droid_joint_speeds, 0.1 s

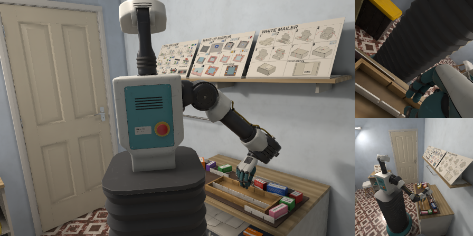R joints 1 47 82 81 -111 -129, 256 -437 100, -1 10 -100, -60 80 8, 12, tips 15 33 124, 24 60 126, 6 60 125, -10 40 66, -22 39 60. Torso joints 460. Base. Camera -849 -32 699, 98 -7 -21, -9 -99 -6

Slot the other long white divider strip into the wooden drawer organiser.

[0.02, -0.01, -0.04, -0.02, -0.01, -0.02, 0.87, 0.000, 0.000, 0.000, 0.000, 0.000, 0.000, 0.000, 0.000, 0.000, 0.000, 0.000, 0.000, 0.000, 0.000, 0.000, 0.000, 0.008, -0.013, 0.00]
